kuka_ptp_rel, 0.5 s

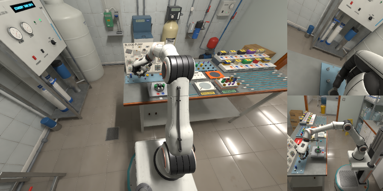R joints 2 36 75 22 70 -106, 740 107 90, 2 0 -100, 41 91 1, 0, tips 25 51 155, 26 80 157, 9 64 89, -14 61 79, -31 60 72. Torso joints 459. Base. Camera 19 148 671, 63 -7 -77, -11 -99 0

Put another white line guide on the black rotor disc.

PTP_REL {A1 9.84, A2 -6.36, A3 9.01, A4 -1.70, A5 6.73, A6 -13.49}
GRIP(0.2)
